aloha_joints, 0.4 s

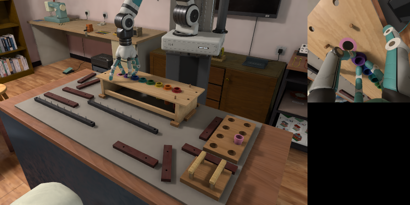R joints 28 19 127 0 34 -105, 424 -196 136, 0 0 -100, 23 97 0, 35, tips 0 -25 145, 91 -29 144, 15 21 146, -15 21 145, -90 -30 144. Torso joints 711. Base. Camera 1354 310 571, -81 -32 -50, -36 93 0
[0.495, 0.329, 2.209, 0.000, 0.602, -1.832, 0.22, 0.000, -0.025, 0.145, 0.091, -0.029, 0.144, 0.015, 0.021, 0.146, -0.015, 0.021, 0.145, -0.090, -0.030, 0.144, 0.711, 0.000, 0.000, 0.000]

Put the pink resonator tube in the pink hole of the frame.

[0.428, 0.251, 2.210, 0.000, 0.680, -1.765, 0.39, 0.000, -0.040, 0.147, 0.111, -0.036, 0.131, 0.024, 0.032, 0.147, -0.024, 0.033, 0.147, -0.110, -0.036, 0.132, 0.711, 0.000, 0.000, 0.000]
